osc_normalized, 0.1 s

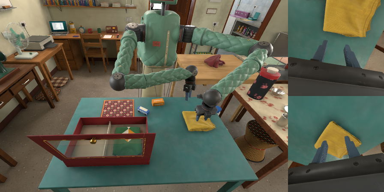R 543 180 157, 18 8 -98, -75 65 -9, 45. L 757 202 156, -15 8 -99, 1 100 8, 44. Base. Camera 1324 -220 813, -77 6 -63, 5 100 3

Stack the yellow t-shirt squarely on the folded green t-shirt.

[0.020, -0.008, -0.036, 0.033, 0.008, -0.108, 0.18, -0.020, -0.021, -0.036, 0.004, -0.003, 0.000, 0.20, 0.000, 0.000, 0.000]
